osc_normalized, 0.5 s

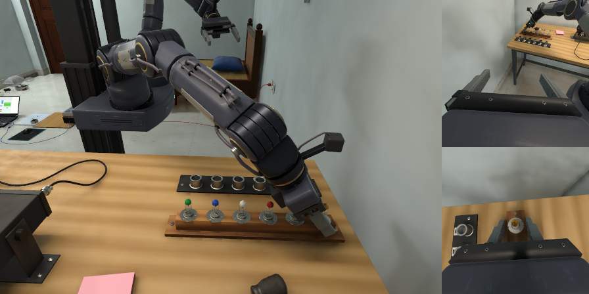R 595 -699 38, 62 0 -78, 0 -100 0, 46. L 397 15 259, 34 -82 -46, -94 -34 -9, 110. Camera 403 -1040 380, 0 87 -50, 100 2 3

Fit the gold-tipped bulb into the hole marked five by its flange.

[0.001, 0.001, -0.014, 0.000, 0.000, 0.000, 0.66, 0.000, 0.000, 0.000, 0.000, 0.000, 0.000, -1.00]
